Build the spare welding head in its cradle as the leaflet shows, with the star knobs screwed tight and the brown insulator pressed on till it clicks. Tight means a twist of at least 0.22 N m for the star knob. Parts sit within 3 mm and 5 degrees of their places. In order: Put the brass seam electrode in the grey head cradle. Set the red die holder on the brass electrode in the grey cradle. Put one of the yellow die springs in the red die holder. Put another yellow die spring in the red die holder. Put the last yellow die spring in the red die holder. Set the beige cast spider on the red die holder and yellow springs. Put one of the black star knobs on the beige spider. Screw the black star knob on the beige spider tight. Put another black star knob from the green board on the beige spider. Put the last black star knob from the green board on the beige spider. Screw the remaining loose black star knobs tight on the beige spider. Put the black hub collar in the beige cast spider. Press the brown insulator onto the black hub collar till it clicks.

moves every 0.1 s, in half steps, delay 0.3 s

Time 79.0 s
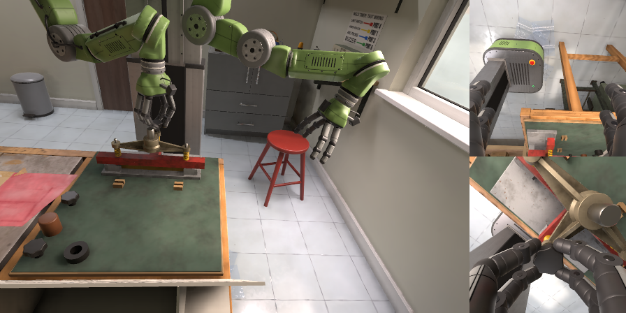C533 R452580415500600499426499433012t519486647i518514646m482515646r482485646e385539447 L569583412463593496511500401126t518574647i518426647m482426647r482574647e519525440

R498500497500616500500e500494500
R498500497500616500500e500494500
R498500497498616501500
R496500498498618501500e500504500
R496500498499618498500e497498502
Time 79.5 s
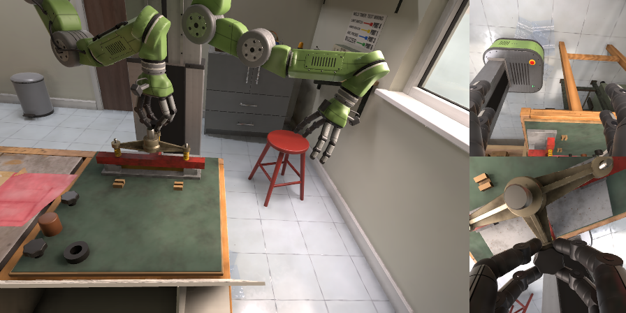C533 R452580414499600500407499538012t519486646i518514645m482515646r482486646e387542446 L569583412462593496511500401126t518574647i518426647m482426647r482574647e519524440

R496500498499618498500e497498502
R496500498500618500500e498500501
R496500498500616500500e498498501
R496500501500616500500e498500501
R496500501500618500500e498502501
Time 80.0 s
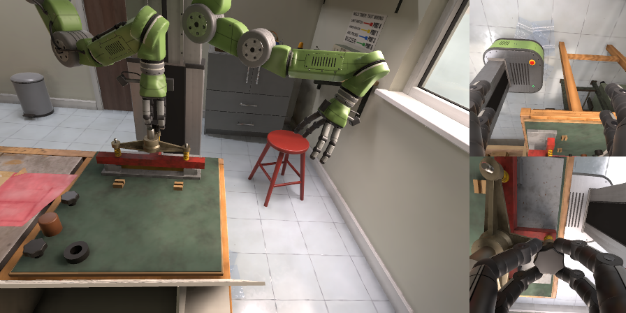C533 R451580414499600500494500600012t519487646i518514646m482515646r482486646e386542446 L569583412463593496511500401126t518574647i518426647m482426647r482574647e519524440

R496500501500618500500e498502501
R496500501500618500500e498500501
R496500501500618500500e498500501
R498500501500616500500e498502501
R498500501500616500500e497500500
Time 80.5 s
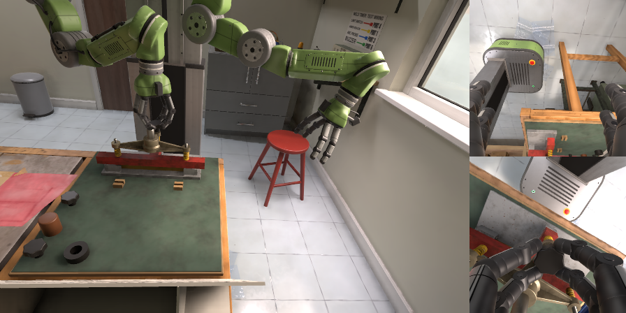C533 R451580414500600501587499549012t519487646i518515646m482515646r482486646e386542447 L569583412463593496511500401126t518574647i518426647m482426647r482574647e519524440

R498500501500618500500e497500500
R498500501500618500500t500507498i500491497m500488496r500510497
R498500501500618500500t500502499i500497499m500496499r500503499e503510498
R498500501500610500500t500499500i500501500m500501500r500499500
R498500501500568500500t500499500i500501500m500501500
